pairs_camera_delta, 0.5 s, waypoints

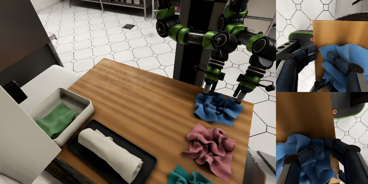R 331 3 774, 13 69 71, 61 -63 49, 4, tips 0 -9 141, 12 12 143, -12 12 144. L 443 31 732, 5 62 78, -56 67 -49, 24, tips 0 20 144, 12 -21 146, -12 -21 146. Base. Camera 600, -7 -69 -72

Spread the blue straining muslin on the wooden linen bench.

R: position x=+0 y=+1 z=+1 rotation rx=+0.1 ry=+0.0 rz=+0.0 grip=+16 thumb thumb_x=+0 thumb_y=-9 thumb_z=+4 index index_x=+0 index_y=+5 index_z=+3 middle middle_x=+0 middle_y=+6 middle_z=+3 | L: position x=+1 y=+2 z=+4 rotation rx=+0.6 ry=+0.2 rz=-0.2 grip=-6 thumb thumb_x=+0 thumb_y=-1 thumb_z=+1 index index_x=+0 index_y=+4 index_z=+0 middle middle_x=+0 middle_y=+4 middle_z=-1 | base forward=+0 left=+0 turn_left=+0.0
